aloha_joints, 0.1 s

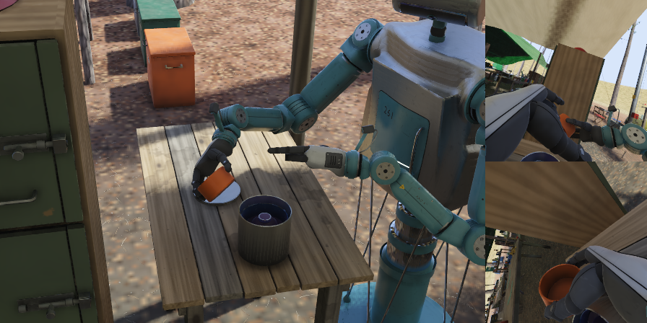R joints 42 14 -21 83 58 -54 93, 639 -53 200, 22 98 1, 70 -16 -69, 78, tips 15 0 125, 21 93 126, 4 94 125. L joints 19 21 -31 131 8 -39 79, 477 15 280, 37 -88 -30, -89 -24 -39, 72, tips 15 12 123, 15 -105 124, 6 -44 74. Torso joints 313. Base. Camera 1117 1037 992, -39 -76 -53, -90 44 2
[0.333, 0.366, -0.537, 2.288, 0.143, -0.685, 1.371, 0.74, 0.015, 0.012, 0.123, 0.015, -0.105, 0.124, 0.006, -0.044, 0.074, 0.731, 0.241, -0.363, 1.442, 1.014, -0.936, 1.625, 0.82, 0.015, 0.000, 0.125, 0.021, 0.093, 0.126, 0.004, 0.094, 0.125, 0.313, 0.000, 0.000, 0.000]

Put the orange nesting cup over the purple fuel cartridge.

[0.332, 0.366, -0.537, 2.289, 0.141, -0.685, 1.371, 0.75, 0.015, 0.013, 0.122, 0.015, -0.106, 0.124, 0.006, -0.044, 0.073, 0.630, 0.250, -0.305, 1.559, 1.059, -0.964, 1.750, 0.66, 0.017, 0.012, 0.125, 0.020, 0.084, 0.127, 0.004, 0.090, 0.125, 0.313, 0.000, 0.000, 0.000]
